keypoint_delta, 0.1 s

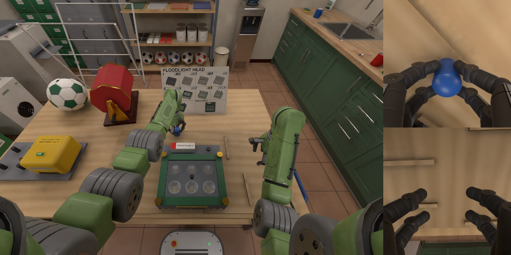R 315 637 335, 0 100 0, 1 0 100, 52, tips 18 -34 147, 18 33 147, -18 34 147, -18 -34 147. L -88 734 555, 0 100 0, 71 0 71, 16, tips 19 15 146, 18 -16 145, -18 -16 145, -18 16 146. Base. Head 0 52. Camera 784, 0 79 62, 100 0 0

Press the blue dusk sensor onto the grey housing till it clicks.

R500500500500500495500500504t500500500i500500500m500500500r500500500 L500500500490499490510499510t499492497i500514495m500512496r500486494 B500500500
